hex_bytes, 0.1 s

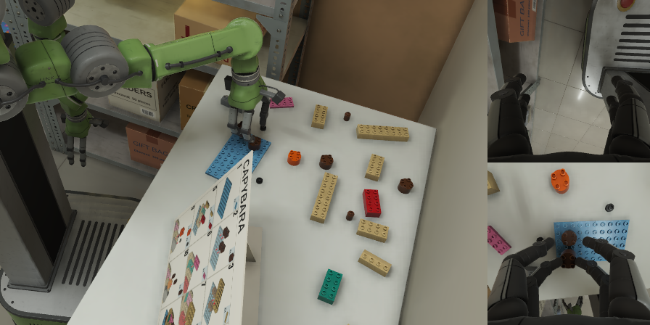R 74 948 843, 13 99 -6, -47 0 -88, 42, tips 18 -29 147, 18 29 146, -18 18 145, -18 -19 145. L -425 1330 1090, -6 99 13, -10 13 -99, 126, tips 18 74 147, 18 -74 147, -18 -74 147, -18 74 147. Base. Camera 1815, 5 79 61, 100 -6 0

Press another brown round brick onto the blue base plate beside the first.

8018028178107FB7E3AAE800800800800800800800800800800800800800800800800800800000800800800800800800800800800800800800800800800
